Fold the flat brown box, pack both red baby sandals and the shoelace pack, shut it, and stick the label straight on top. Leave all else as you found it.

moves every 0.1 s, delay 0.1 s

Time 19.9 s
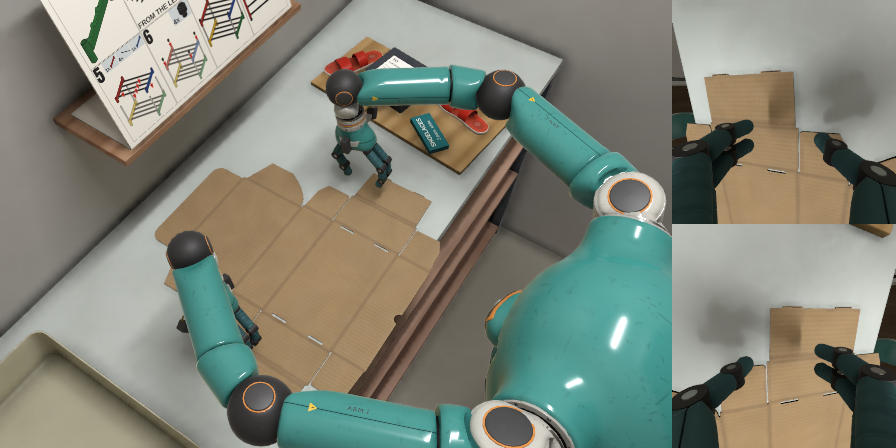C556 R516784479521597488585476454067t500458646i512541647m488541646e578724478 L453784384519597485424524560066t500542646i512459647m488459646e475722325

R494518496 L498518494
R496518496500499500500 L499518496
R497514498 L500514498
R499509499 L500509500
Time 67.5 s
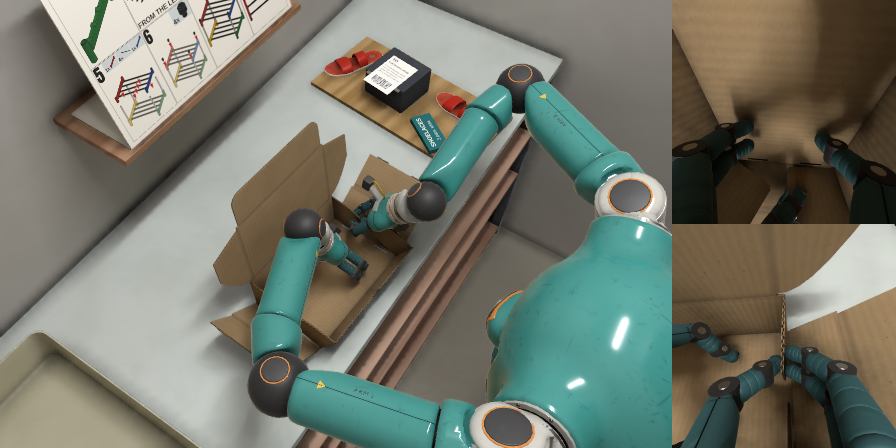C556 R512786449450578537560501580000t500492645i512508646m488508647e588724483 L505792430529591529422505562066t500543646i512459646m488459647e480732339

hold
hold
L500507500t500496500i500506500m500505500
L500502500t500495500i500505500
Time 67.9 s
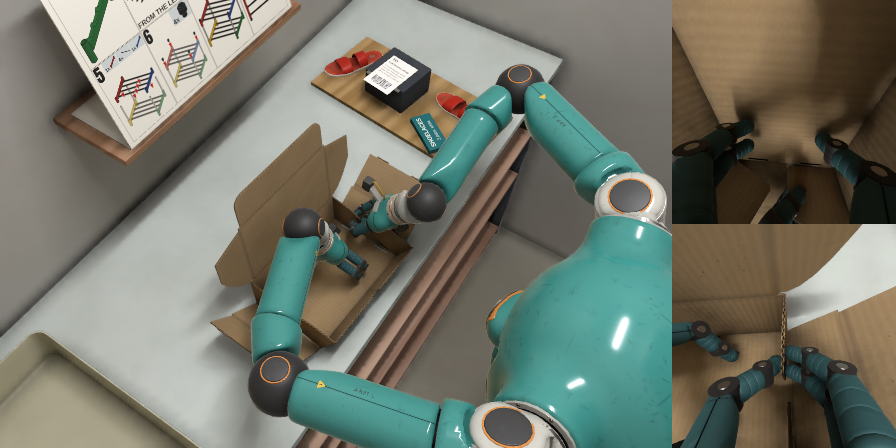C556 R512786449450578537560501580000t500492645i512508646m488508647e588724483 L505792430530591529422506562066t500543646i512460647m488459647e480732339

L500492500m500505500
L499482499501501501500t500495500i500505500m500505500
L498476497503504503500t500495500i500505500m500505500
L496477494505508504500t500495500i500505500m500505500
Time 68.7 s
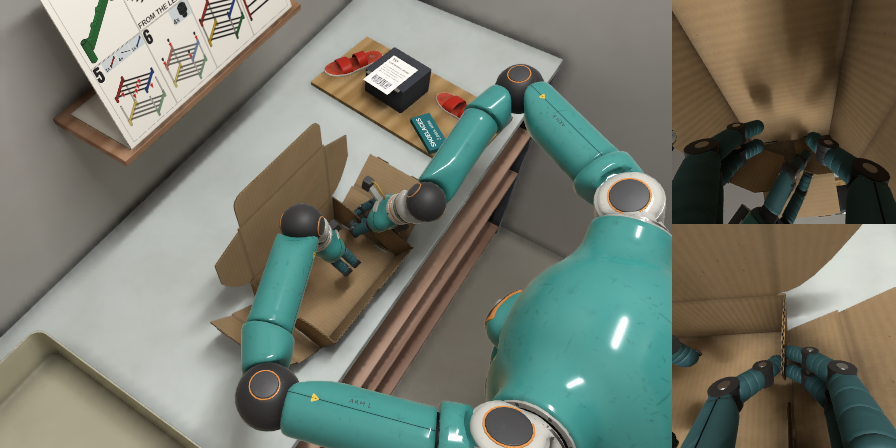C556 R512786449450578537560501580000t500492645i512508646m488508647e588724483 L502778425526590535437488577044t500532646i512471647m488471647e477726332

L493484486510518508500t500494500i500506500m500505500
L493484487511518508500t500494500i500506500m500505500
L493486486512518508500t500494500i500506500m500505500
L492488484512517508500t500494500i500506500m500505500
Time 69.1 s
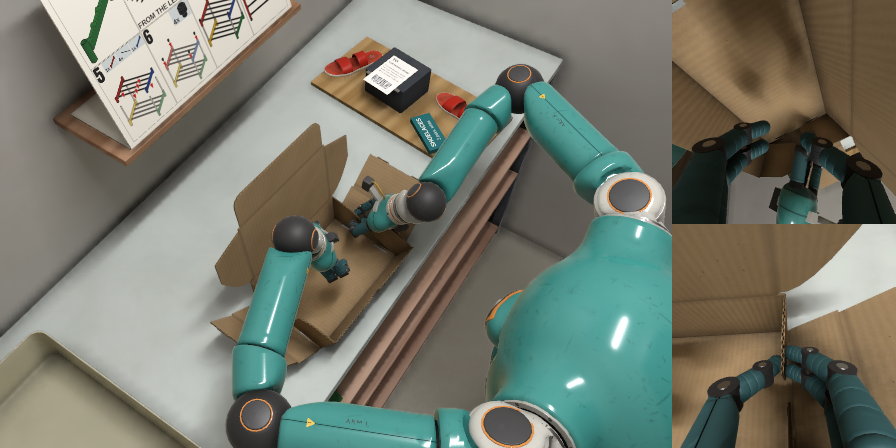C556 R512786449450578537560501580000t500492645i512508646m488508647e588724483 L500771419526586543463468587031t500525646i512478647m488476647e475724321

L492491483513517507500t500494500i500506500m500505500
L492494482513517506500t500494500i500506500m500505500
L492497481514517505500t500494500i500506500m500505500
Ri500496499m500495497 L492499480515516505500t500494500i500506500m500505500
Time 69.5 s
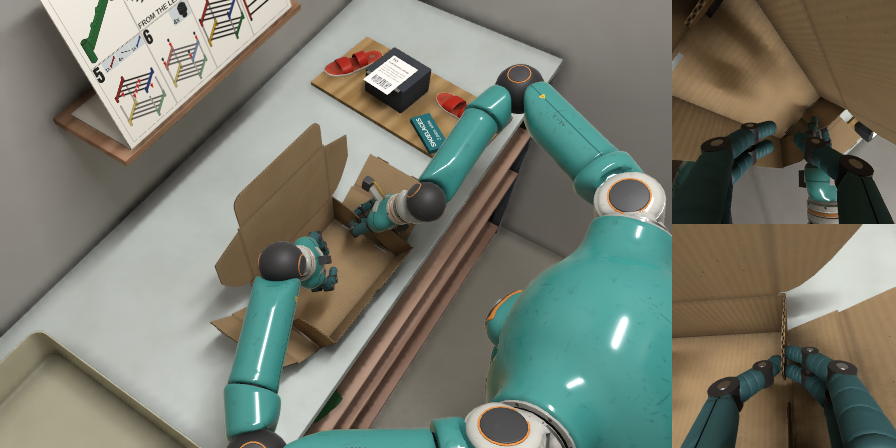C556 R512786449450578537560501580000t500492645i512508646m488508647e588724483 L497767412529580553489448585018t500518646i512484647m488482647e474725308

L491501479516516504500t500494500i500506500m500505500
L491502479516516504500t500494500i500506500m500505500
L491502479516516504500t500494500i500507499m500505500
L492501479515517505500t500494500m500505500
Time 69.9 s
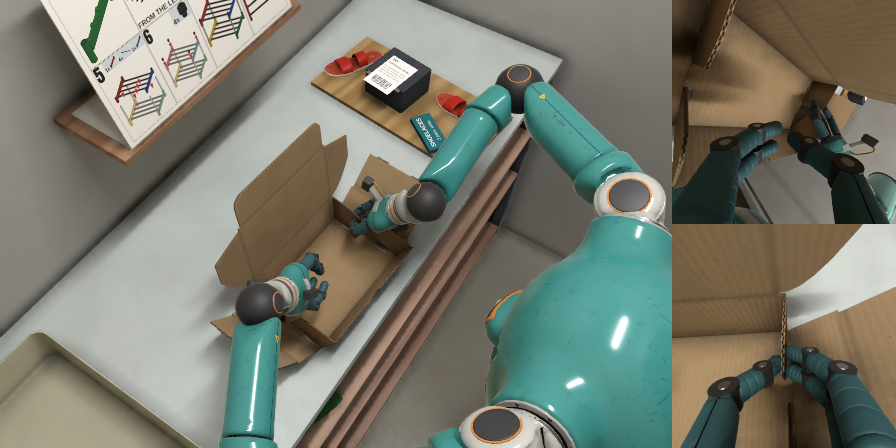C556 R512786449450578537560501580000t500492645i512508646m488508646e588724483 L493766403538568563512429569005t500511646i512491647m488487647e477730293

L492501480515516505500t500495500m500505500
L493501482514514504500i500502500m500505500
R500505502 L495502487510511502500i500501500m500501500
L496501492507507502500t500489494i500509496m500508496
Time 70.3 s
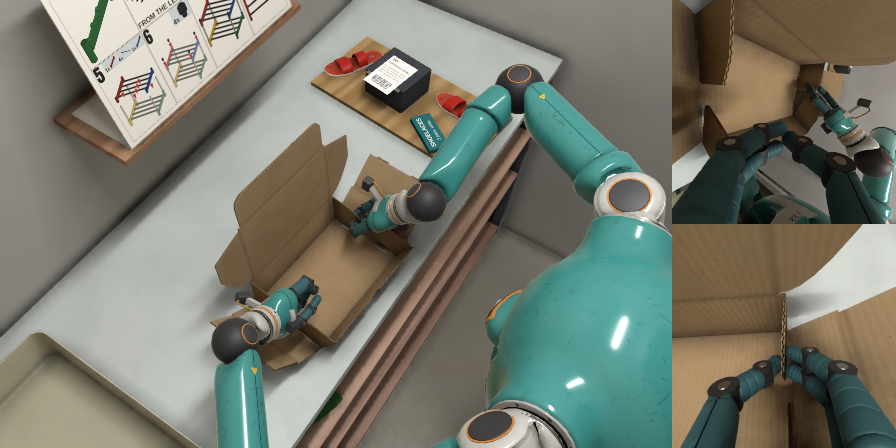C556 R512786449450578537560501580000t500492645i512508646m488508646e588724483 L490766394548557567529418549000t500506646i512495647m488493647e480736283

Lt500480489i500516493m500514493
L500500499501501500500t500473482i500522488m500521489
Lt500480487i500517491m500515492
L500501501t500490495i500509496m500507497
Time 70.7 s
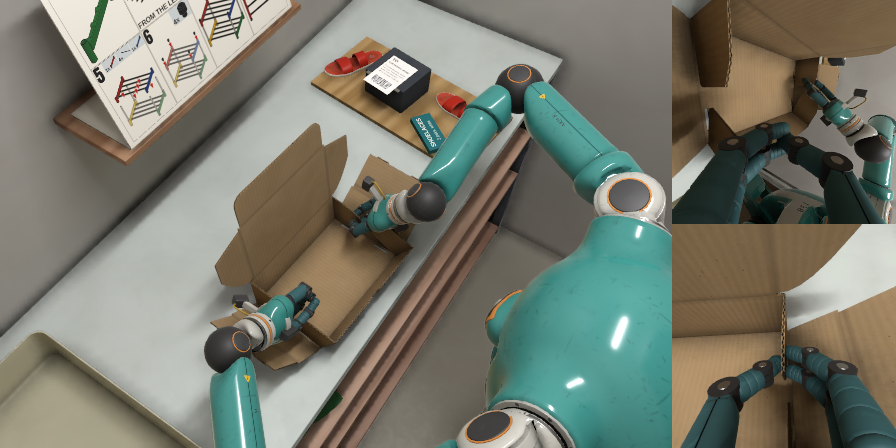C556 R512786449450578537560501580000t500492645i512508646m488508646e588724483 L490766393550554568532416543000t500500643i512499646m488497645e481738282

Lt500497498i500504498m500502499
Lt500502500i500499500m500498501
Lt500503500i500499500m500497501
Lt500501500m500498501
L499502500
L500504501
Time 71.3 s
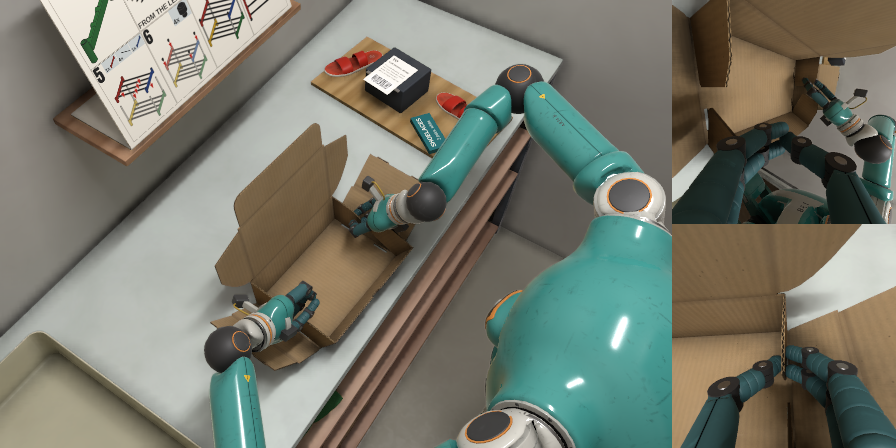C556 R512786449450578537560501580000t500492645i512508646m488508646e588724483 L490766393550554567532416543000t500504644i512497646m488495646e481738282

L500508501
L500513502m500501500
L498515503
L495512504
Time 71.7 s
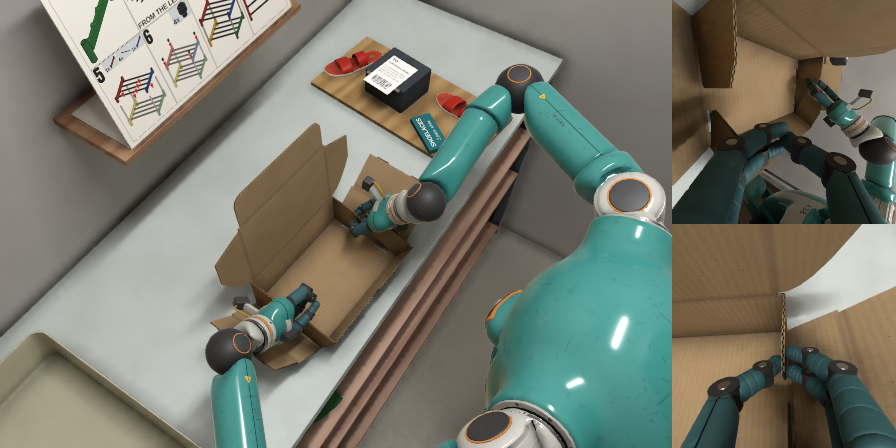C556 R512786449450578537560501580000t500492645i512508646m488508646e588724483 L490769394550554567532416543000t500504644i512497646m488494646e482740282

L494511504499500500500m500498500
L494511505
L494511505t500499499
L494511504t500499499
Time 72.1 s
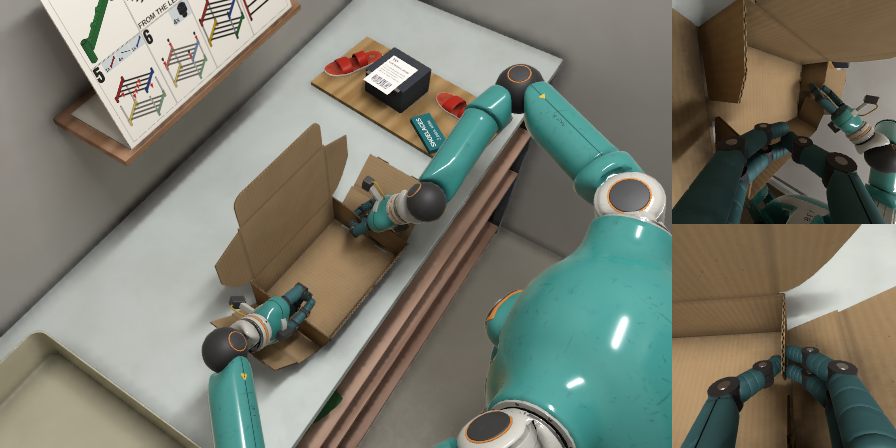C556 R512786449450578537560501580000t500492645i512508646m488508646e588724483 L487772396550554568533416543000t500505645i512497646m488499645e481742285

L495512503t500499499m500495501
L496512503t500499499
L498513503t500499499
L497512503
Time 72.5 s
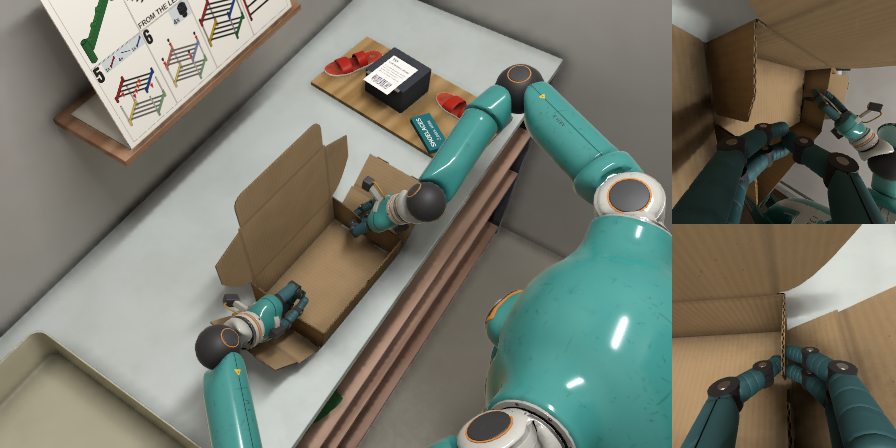C556 R512786449450578537560501580000t500492645i512508646m488508646e588724483 L484775398550555567533416544000t500506644i512497646m488499644e481744288

L496511502
L495512502m500494502
L495513503t500499499
L496513502
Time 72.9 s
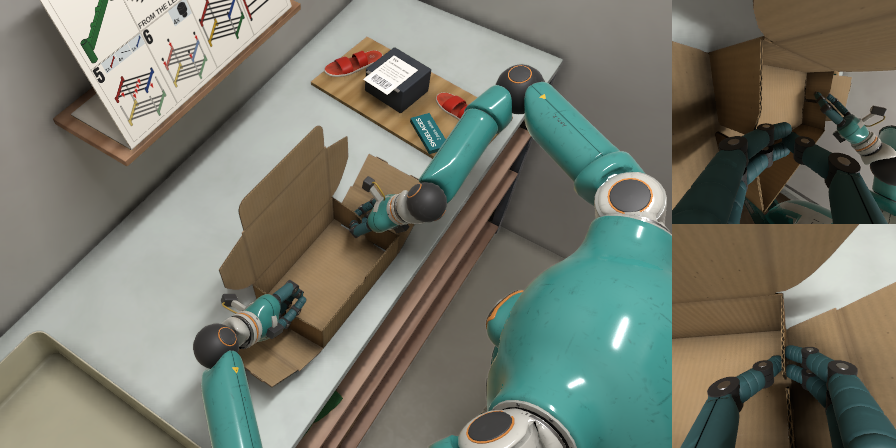C556 R512786449450578537560500580000t500492645i512508646m488508646e588725483 L483776399550554567533416543000t500507644i512500645m488500644e480745290

L496513501t500498499m500493502
Lt500498499i500494502
hold
Li500493502
Lt500498499
R499500501t500503499i500497499m500497499
R502495499t500501500i500499500m500499500 Li500492502
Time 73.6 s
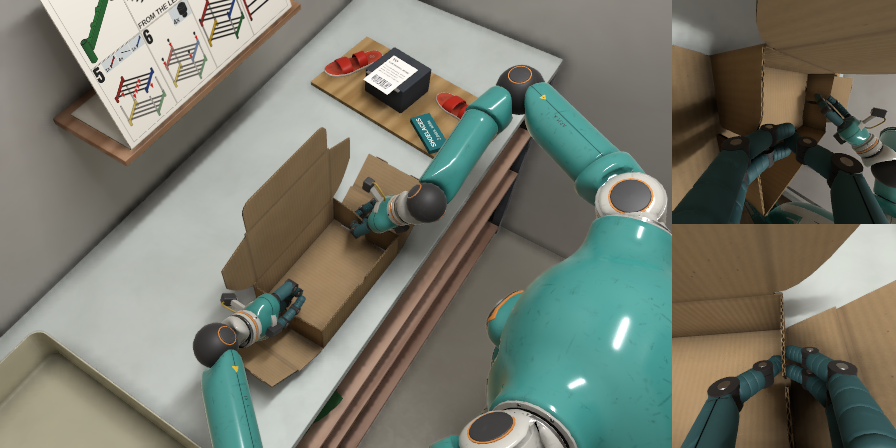C556 R512787449450578537560500580000t500492645i512508646m488508646e588725483 L482777400550555567533416544000t500509644i512503644m488501643e480746291

R507485496t500499500i500501500m500501500 Lt500498499
R513473491t500498500i500503500m500503500
R516469494497499499500t500496499i500504499m500504499 L498512500t500498499
R514472505492499499500t500493500i500508500m500507500 Li500491503m500493503
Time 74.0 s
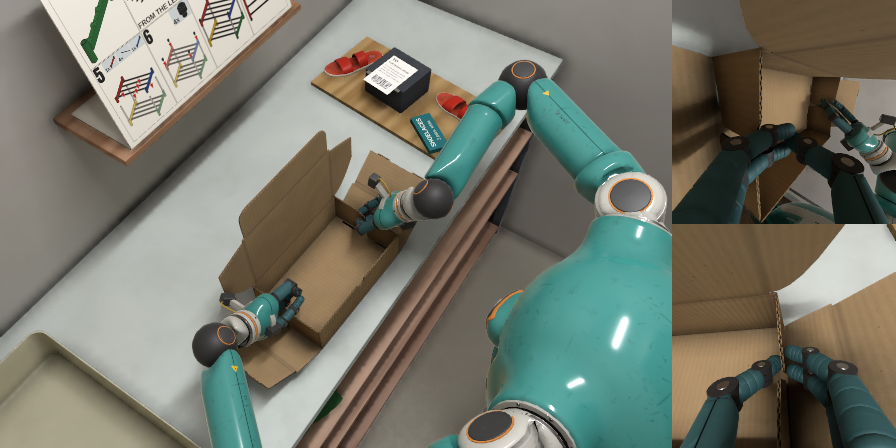C556 R516780447451579537560500580002t500490645i512509647m488510647e589721484 L482777400549555567533416544000t500509644i512503643m488500643e480745291

R512479517488498499500t500484500i500515500m500515500 Lt500499499
R510484526485498498500t500478500i500522500m500522500e550480511 Li500491503
R508485531484498498500t500476500i500524500m500523500e552481508
R507485531483498498500i500517500m500517500e548484504
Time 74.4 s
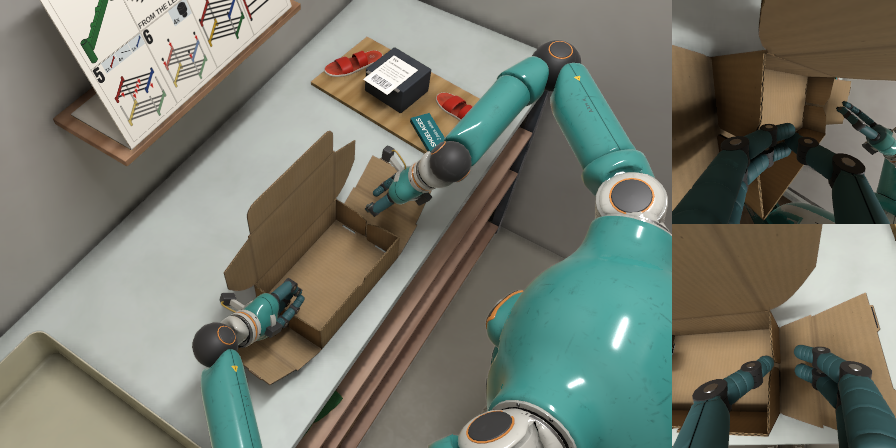C556 R522770452451584523558512580029t500476645i512522646m488523647e605713488 L482777400549555568533416544000t500510643i512503643m488501643e480746291

R508486532483498499500 Li500490503
R510488532485498499500 Lt500499500
R514492534488499499500
R519497536 Lm500493503
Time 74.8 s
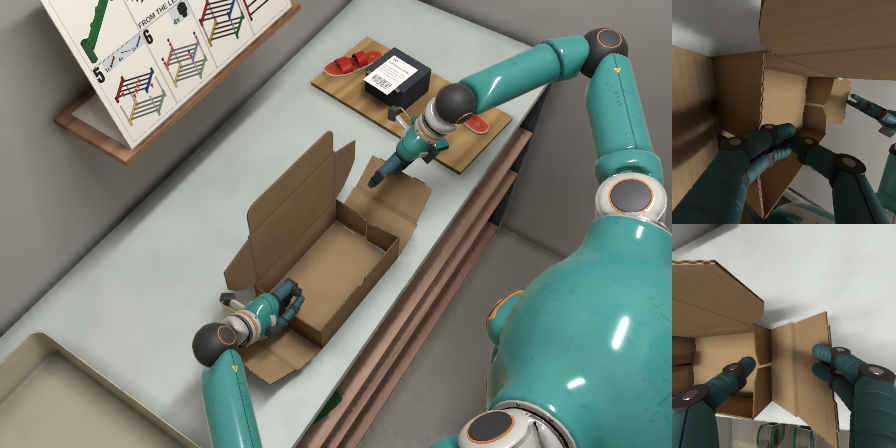C556 R526764465453588501557530577062t500460645i512539646m488539647e624707489 L482777400549555568533416544000t500510643i512503643m488501643e480746291

R524502538498499500500
R526505538 Li500489504
R523510533
R515520522
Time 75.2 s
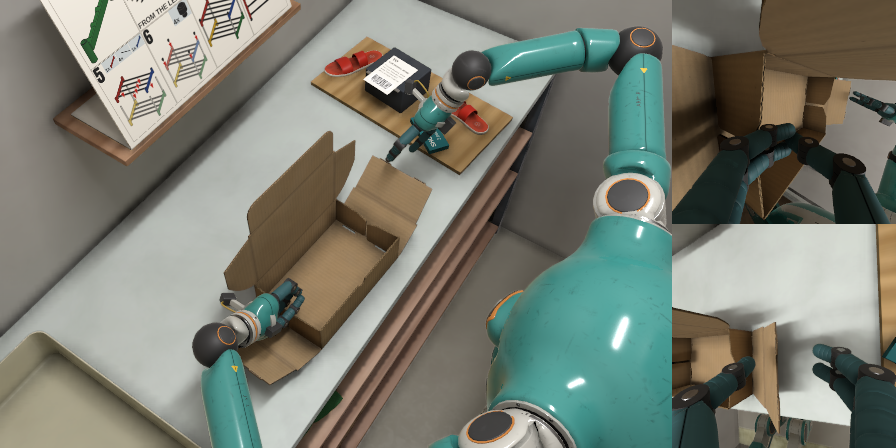C556 R537764481453588495556534575062t500460645i512539646m488539647e638705487 L482777400549555568533416544000t500510644i512504643m488501643e480746291

R507527511
R500526504 Lm500494502
R497520500
R497510499
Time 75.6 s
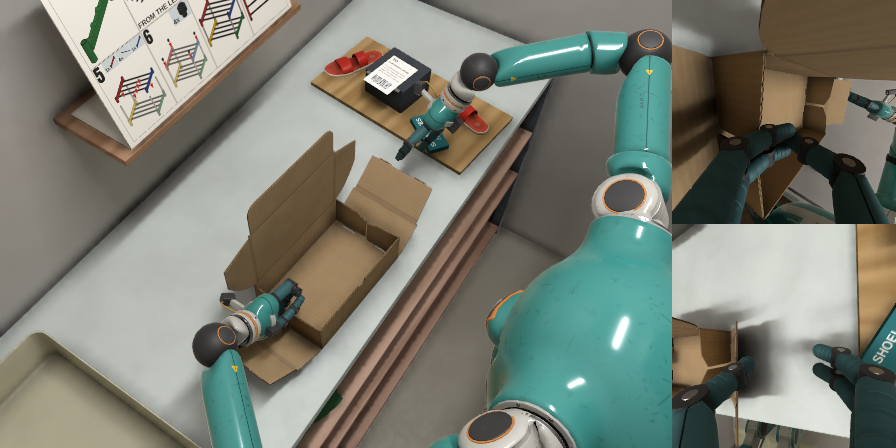C556 R541773487453588495556534576062t500460645i512539646m488539647e641706486 L482777400549555568533416544000t500510644i512503643m488501643e480746291

hold
Li500488504
R499501500
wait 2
R499502501 Lm500494503
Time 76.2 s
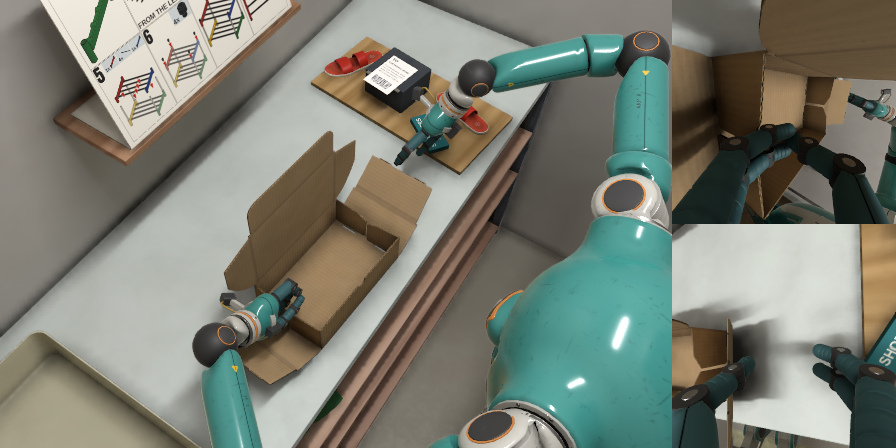C556 R541776487453588495556534576062t500460645i512539646m488539647e641707487 L482777400549555568533416544000t500510644i512503643m488501643e480746291

hold
R498502501
hold
hold
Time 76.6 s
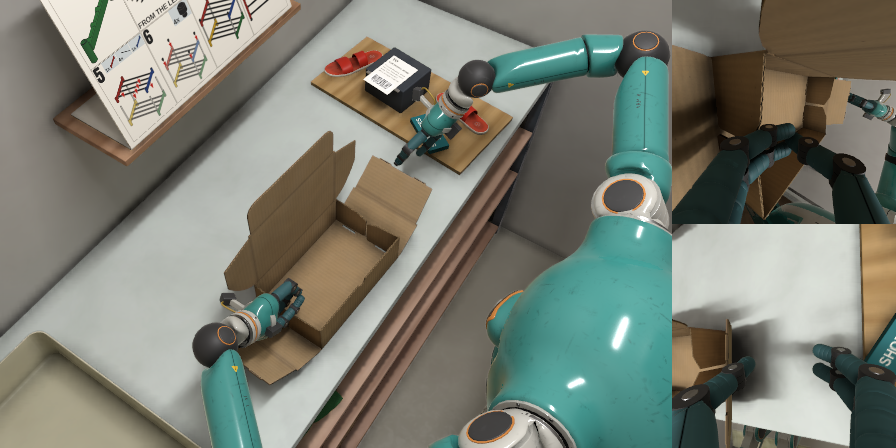C556 R541776487453588495556534576062t500460645i512539646m488539647e641707487 L482777400549555568533416543000t500510644i512503643m488501644e480746291

R498502498
R497503496
R496505493
R495506491500501500500
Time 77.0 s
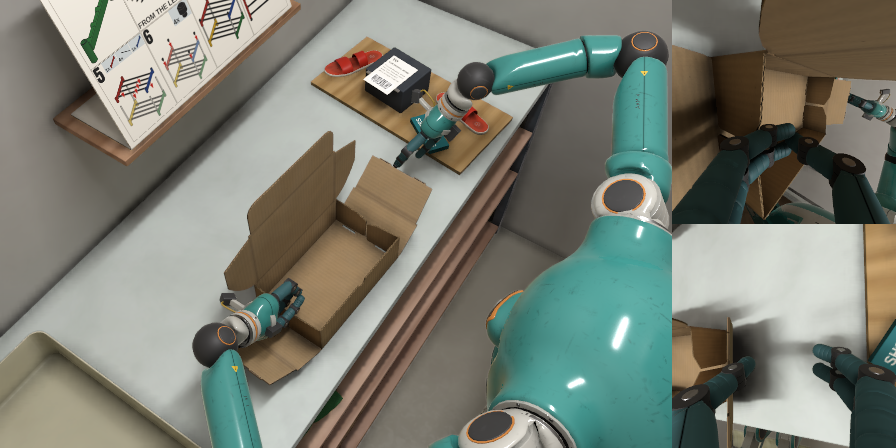C556 R540777485453588495556534576062t500460645i512539646m488539647e640707487 L482777400549555568533416543000t500510644i512503643m488501644e480746291

R492501487498501501500
R488494484497500502500
R485488482496500502500
R484485480496500503500e490498501
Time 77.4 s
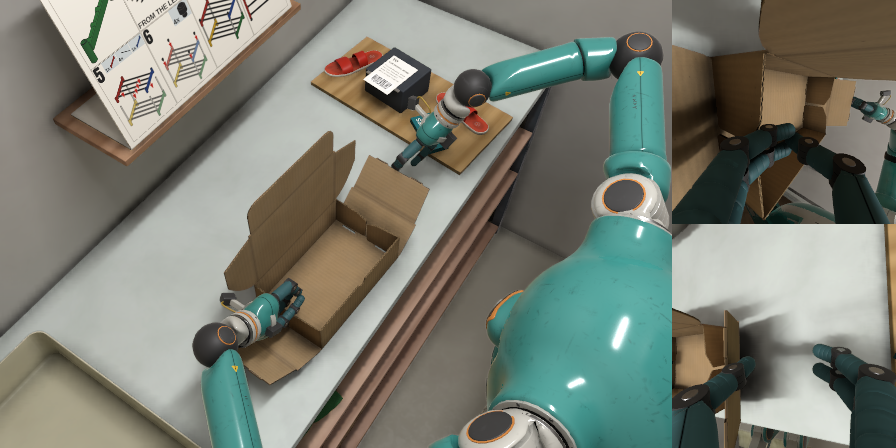C556 R537776479451587493556537574062t500460645i512539646m488539647e638708487 L482777400549555568533416543000t500510644i512503643m488501644e480746291

R483486479495500504500t500499500e491497501
R483488479494500504500
R482490479494500503500
R481492478495500504500
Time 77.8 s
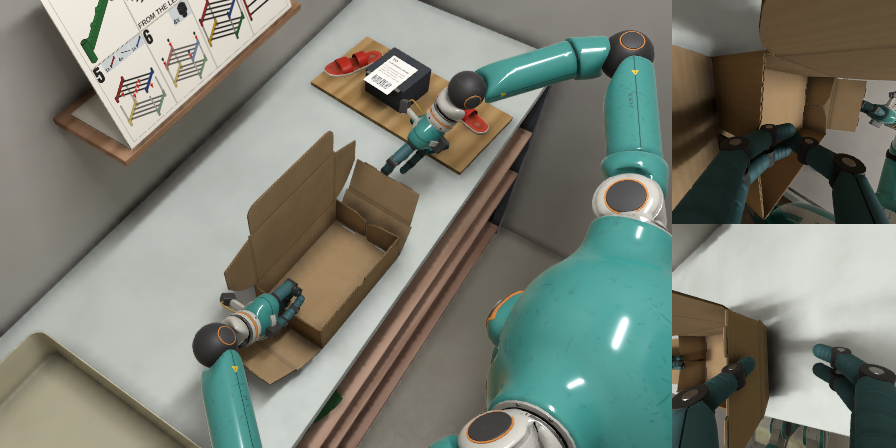C556 R530769470447583486554546571063t500459645i512539646m488539647e634708488 L482777400549555568533416543000t500510644i512503643m488501644e480746291

R481496477494499504500
R481498478494499504500
R481500478494500505500
R481503477494500505500
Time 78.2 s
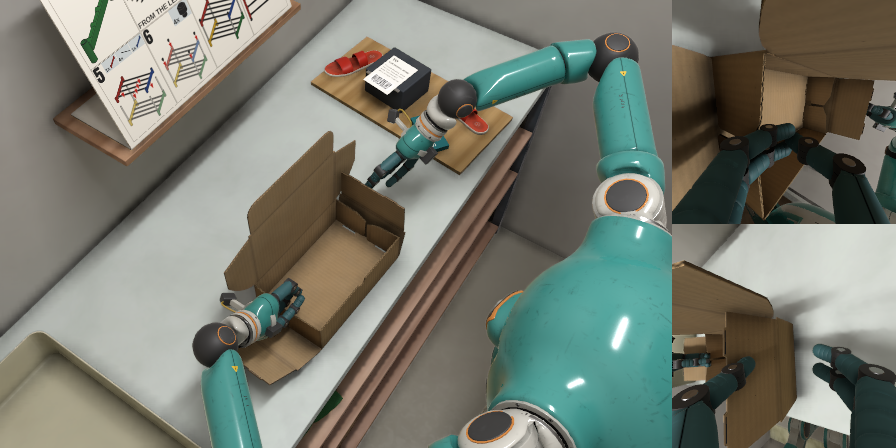C556 R522767460442579479550555567063t500460645i512539646m488539647e628710489 L482777400549555568533416544000t500510644i512503643m488501644e480746291

R482507478494500504500t500499501
R483511479496500503500
R485513481501500499500e476505500
R487514484506500495500e471503499
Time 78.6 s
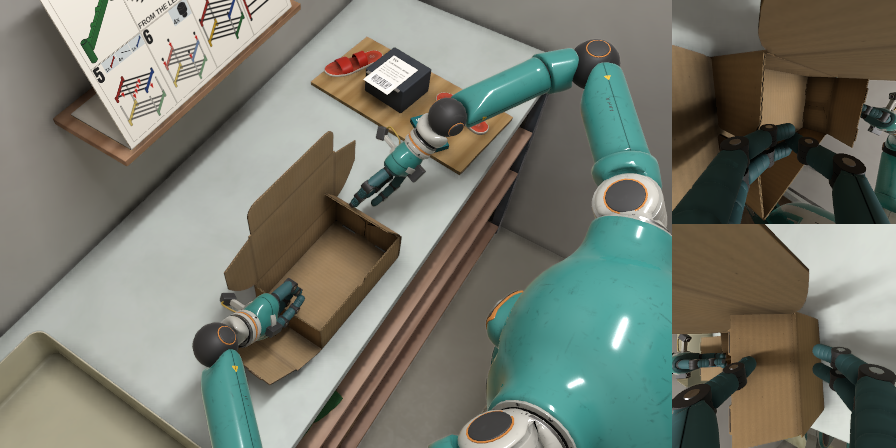C556 R515770450438574474547562563062t500460646i512539646m488539647e622715490 L482777400549555568533416544000t500510644i512503643m488501644e480746291

R490513488510500492500t500498500
R493513492513500489500t500497500
R494510496515500489500
R495510497515500489500
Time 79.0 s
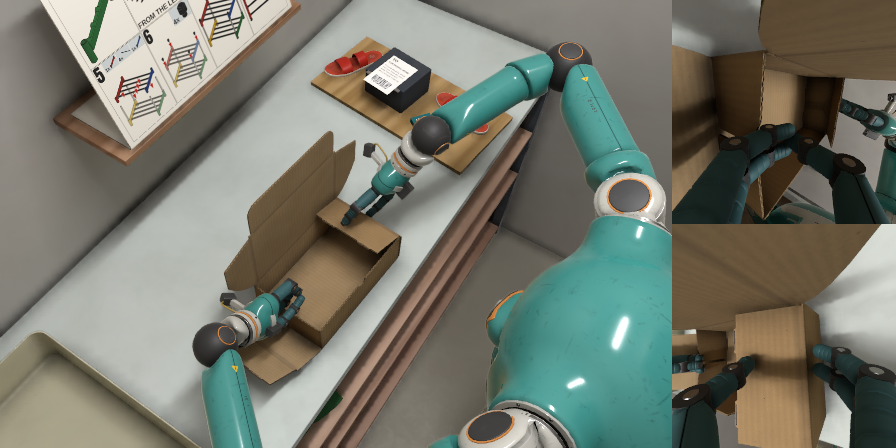C556 R512775445447584487554545571063t500459646i512539646m488539647e609716489 L482777400549555568533416544000t500510644i512503643m488501644e480746291

R497509498515500489500
R498508499514500489500
R498507500510500491500t500501500
R498505501507500495500
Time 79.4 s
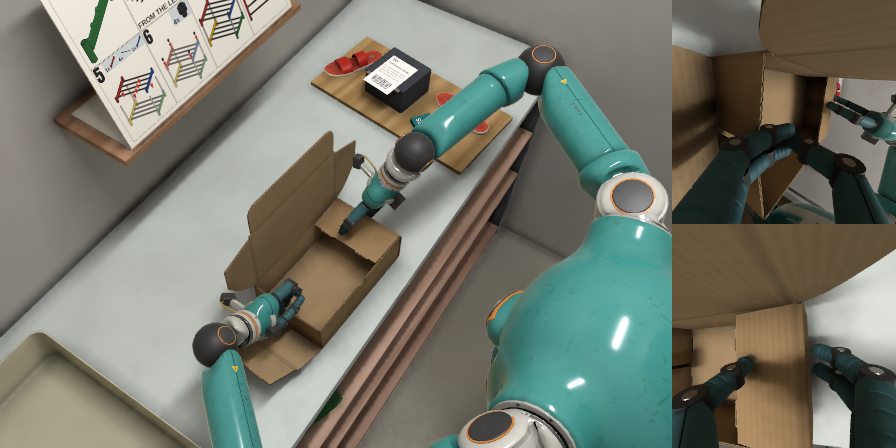C556 R511778445461592505559521578065t500457646i512539646m488539647e595715486 L482777400549555568533416543000t500510644i512503643m488501644e480746291

R499504501 Lm500494502
R499503501501500499500t500502499
hold
Rt500503499
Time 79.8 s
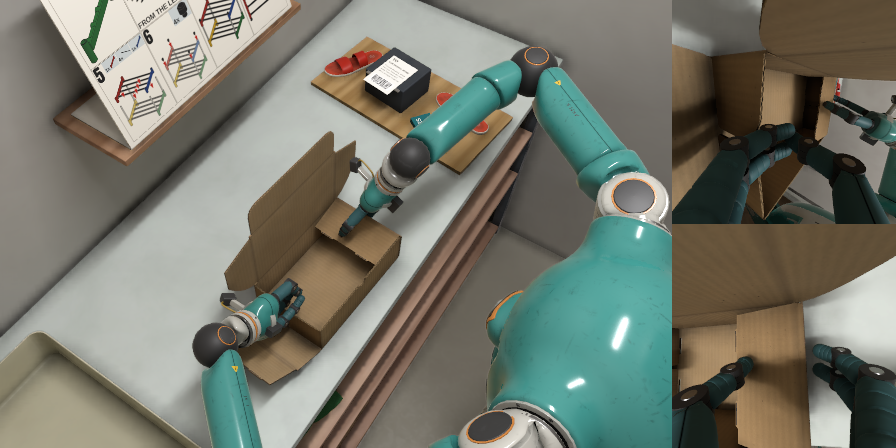C556 R511779445463593509559516579065t500457645i512539646m488539647e592714485 L482777400549555568533416544000t500510644i512503643m488502643e480746291

Rt500505500i500496500m500496500
R499504501502501498500t500513500i500489500m500488500
R499506501503500497500i500489500
R499510501506500495500t500511500i500495500m500495500
R499513502508500493500t500505500i500496500m500501500
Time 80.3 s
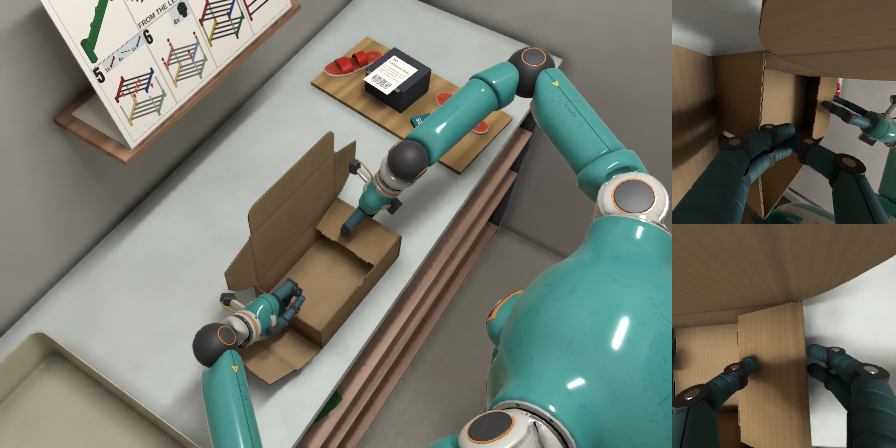C556 R511780445465593511559513579051t500464645i512532647m488532647e590715484 L482777400549555568533416544000t500510644i512503643m488502643e480746291

R498515501509500493500t500505500i500501500m500501500
R499514501509500493500t500505499i500496499m500495499e480500490
R499514501508500494500i500496499e482500490
R499513501507500494500t500503499i500494499m500493499
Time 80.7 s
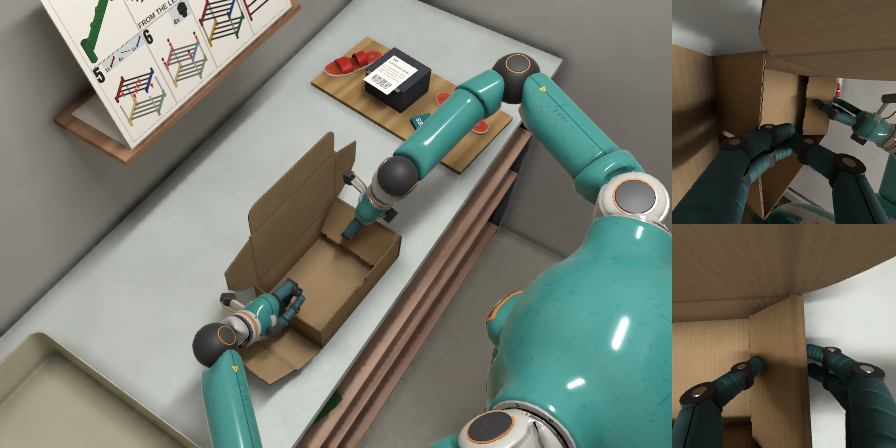C556 R512785446474594523560497580042t500471645i512529646m488531647e582715480 L482777400549555567533416544000t500510644i512503643m488502643e480746291

R500511502506500495500t500503500m500495500
R500510503505500496500i500496500m500496500 Li500489503
R500508503504500497500t500503500m500497500
R500507502503500498500i500496500m500497500
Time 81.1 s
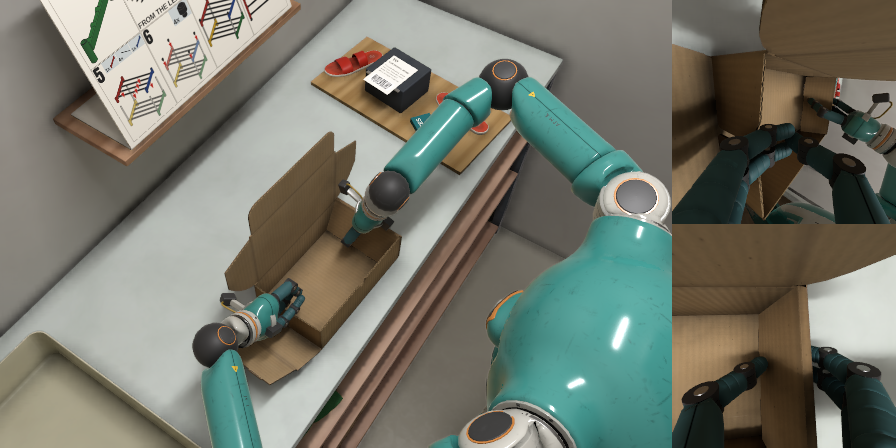C556 R512789446480593531559486579033t500474644i512525646m488524646e577716477 L482777400549555568533416544000t500510644i512503643m488502643e480746291

Rt500503500m500497500 Li500488504
R499502501500500499500i500497500
Rt500501501i500498500
Rt500500501i500499500
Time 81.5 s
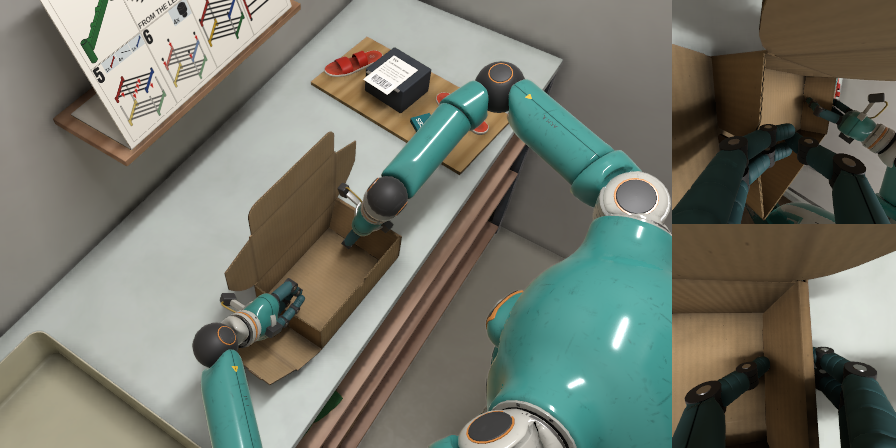C556 R513790447482592534559483579028t500476644i512522646m488521646e576716476 L482777400549555567533416544000t500510644i512503642m488502643e480746291

R499502501
R499502502499500500500t500506498i500495499m500495499
R500501502498500501500t500507498i500494499
R500501503498500502500t500509497i500492498m500493498
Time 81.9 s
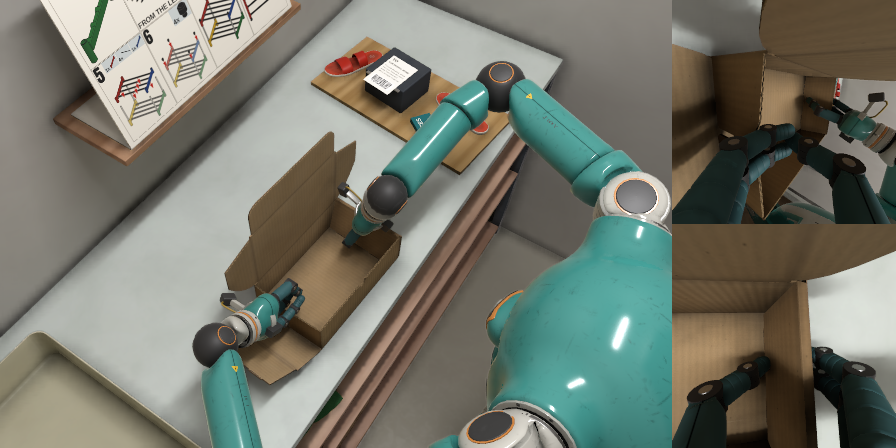C556 R513790447482593533559484579025t500478644i512520646m488519646e576716477 L482777400549555568533416544000t500510644i512503642m488502643e480746291

R500501503498500502500t500509497i500493498m500494498
R500500502498500501500t500509497i500493498m500493498
R500500502498500502500t500509498i500493499m500494499
R500500502501500505500t500508498i500493499m500493499
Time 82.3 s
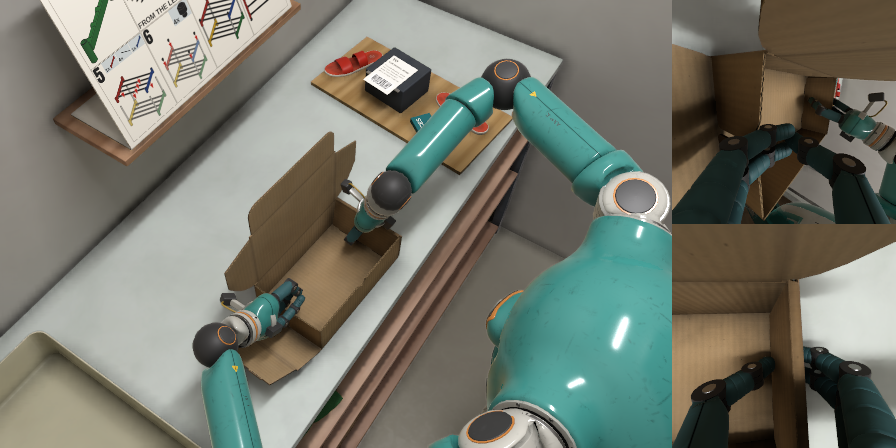C556 R513790448480593530560488579015t500483643i512516645m488515645e579717478 L482777400549555567533416544000t500510644i512503642m488502643e480746291

R501501502503499509500t500508497i500492498m500493498
R501501502504499510500t500509497i500491497m500492498
R501501501505499511500t500510497i500491497m500492498
R501501500505499511500i500491497m500493498
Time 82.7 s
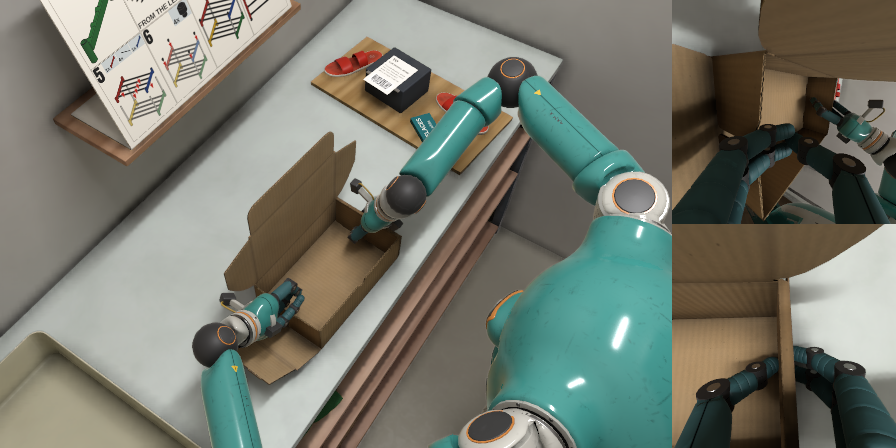C556 R514790449467588534560492579006t500488642i512511644m488510644e582717480 L482777400549555568533416544000t500510644i512503642m488502643e480746291

R501501500505499511500t500510496i500491497m500492498
R501502500505499510500t500512495i500489496m500491497
R500502500505500510500t500513494i500489496m500490497
R500502500506500510500t500515493i500488495
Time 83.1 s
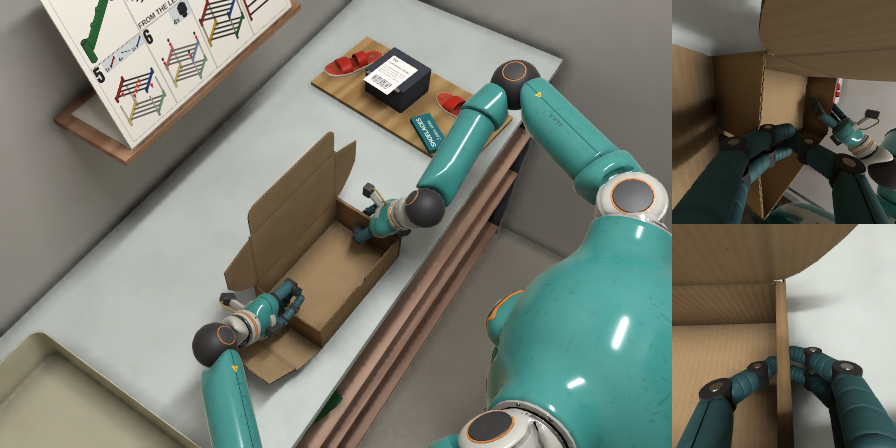C556 R514790449453579540560495580004t500488643i512510645m488509644e585720482 L482777400549555568533416544000t500510644i512503642m488502643e480746291

R500502499506499509500i500488495m500490497
R499501499504499506500t500517492i500487494m500489497
Rt500516492m500490497
Rt500518491i500485493m500488496
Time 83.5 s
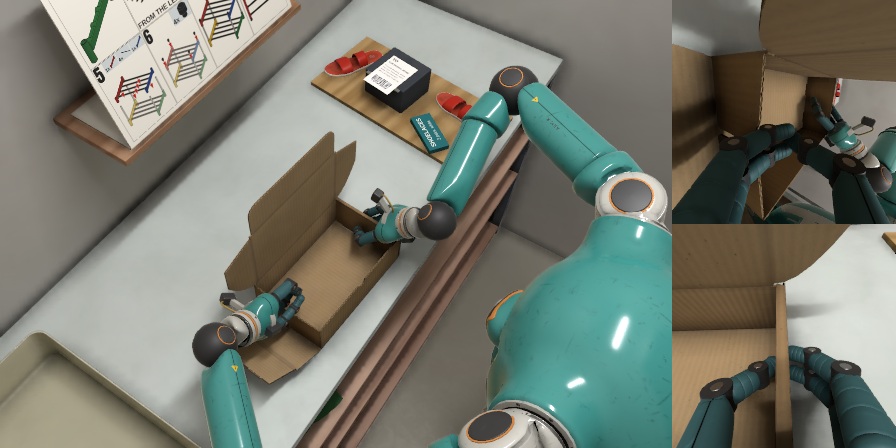C556 R514790448445571544560496580004t500488643i512510646m488509644e585724482 L482777400549555568533416544000t500510644i512503642m488502643e480746291

Rt500516492i500486493m500489496
Rt500517491
R499501500503500498500t500515493i500487494m500490497e492497496
R498503500506500496500t500513494i500489495m500492498
R498505500506500496500t500509496i500491496m500495499
R498508500505500496500t500508497i500492496m500496500
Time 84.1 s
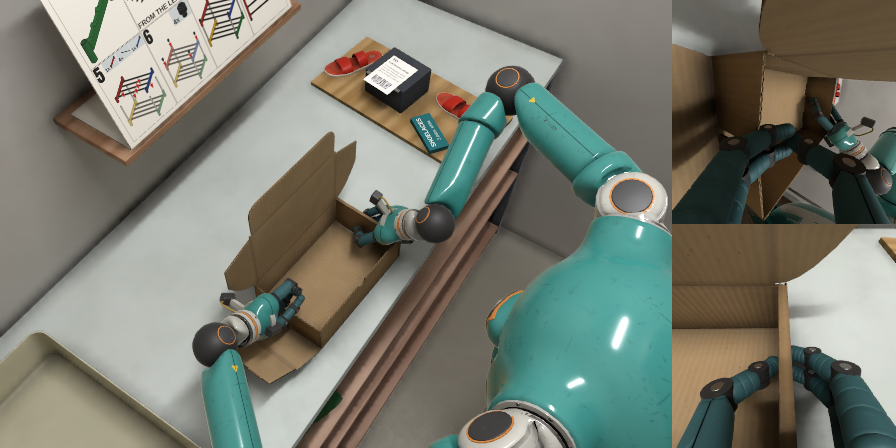C556 R514790448447570547560491580004t500489643i512510646m488509644e582723480 L482777400549555568533416544000t500510644i512503642m488502643e480746291

R499512500t500507497
R499515501t500505498m500496499
R500515501t500503499
R500516501500500498500t500503499i500493498
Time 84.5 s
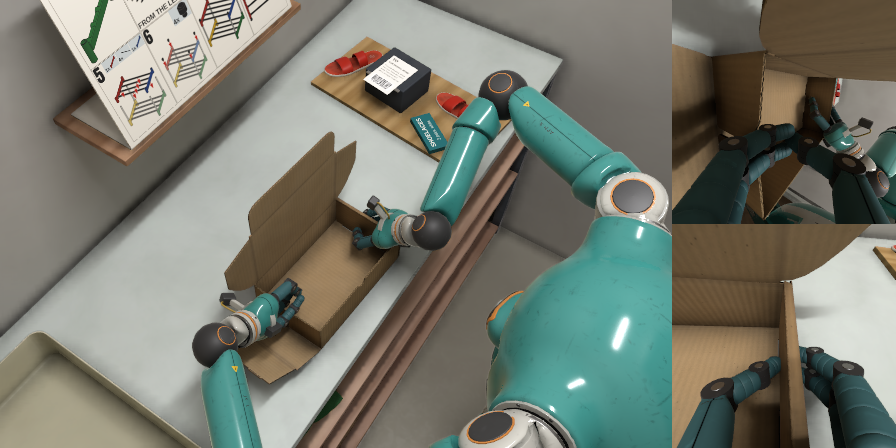C556 R514791448449569551560486579004t500490643i512512646m488511646e579724479 L482777400549555568534416543000t500510644i512503642m488502643e480746291

L499507499
L500502498
R501510502t500502499i500493498 L500494498e499494497
R501507502 L500487499e498490498
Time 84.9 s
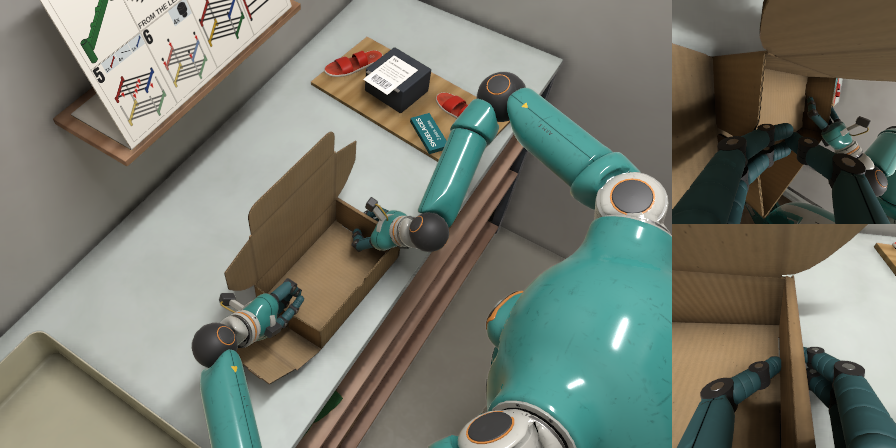C556 R514792448450570551560485579005t500490643i512513646m488511646e578725478 L482777400549555567533416544000t500510644i512500643m488500644e480745291

R500505502 L499481500t500498499i500498501m500498501
R500504501 L500482500t500494498i500505499m500502499
R500504501 L500489501t500506502i500498501m500500501
Rm500496498 Lt500504502i500499501
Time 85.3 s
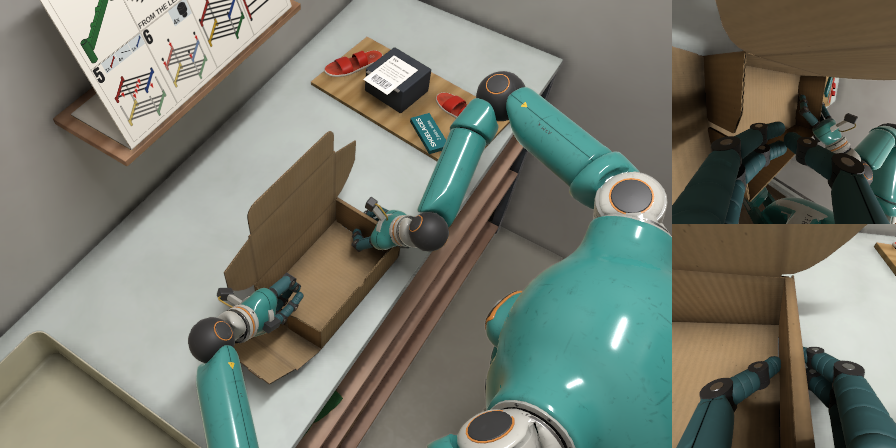C556 R514792448451570551560485579006t500489643i512513646m488511646e578724478 L482770399550555567533416544000t500508643i512494646m488496645e479741290

Ri500494498 Lt500504502i500499501
L499501500
Rm500496499 Lt500499500i500502500
Lt500498500
hold
L499502501t500500501i500501500
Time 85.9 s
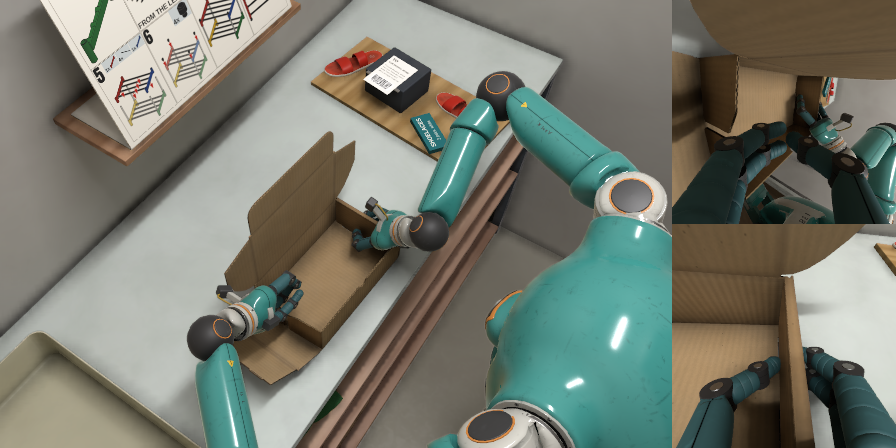C556 R514792448450570551560485579006t500489643i512513646m488511646e579724478 L482769399550554567533416544000t500510645i512494647m488496646e479741290

Lt500500499i500502499m500503499
Lt500496498i500505498m500505498
Lt500493496i500507497m500506497
Lt500493498m500505498
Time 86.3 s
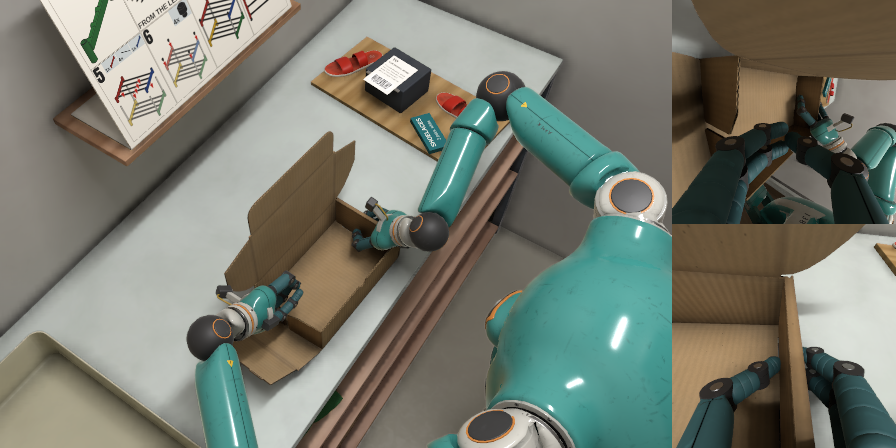C556 R514792448450570551560485579006t500489643i512513646m488511646e579724478 L482769399550554567533416544000t500509644i512497646m488498646e479741290

L500501499499500501500t500497499i500501499m500501499
L500500498497500502500t500507501i500490501m500490501
L500498496495499505500t500518502i500479502m500480502
L500497494492499508500t500521502i500477502m500476502
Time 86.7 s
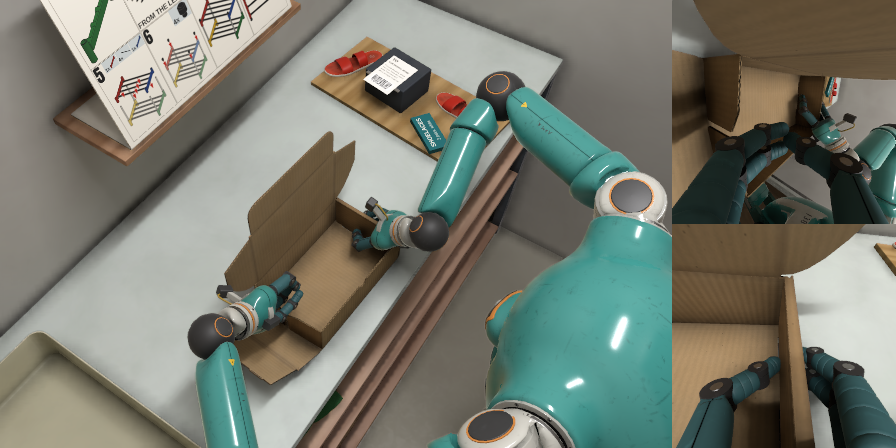C556 R514792448450570551560485579006t500489643i512513646m488511646e579724478 L482769399549557566534418546000t500510644i512495645m488495645e479740290

L500496492489498511500i500481501m500481501
L500496491488498512500
L500496491487498512500
L500496491487498512500
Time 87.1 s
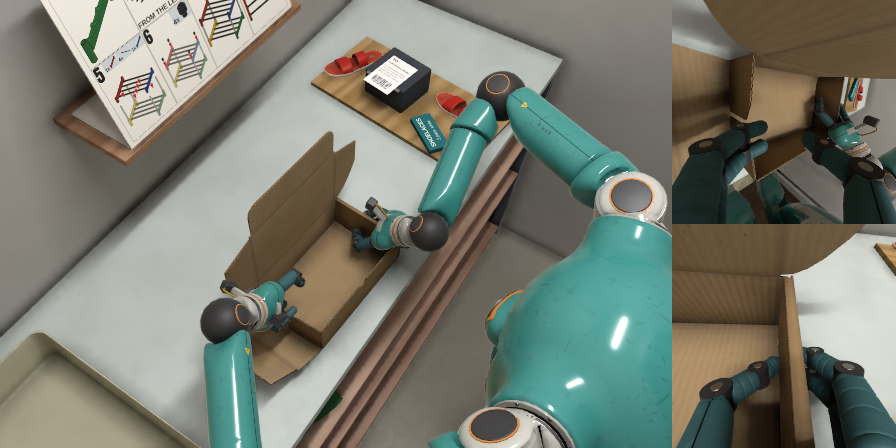C556 R514792448450570551560485579006t500489643i512513646m488511646e579724478 L482768395536574556545433559038t500528646i512473647m488474647e478732289

L500497491487498512500
L500498491488498512500
L500504493488498511500
L500514496488499510500
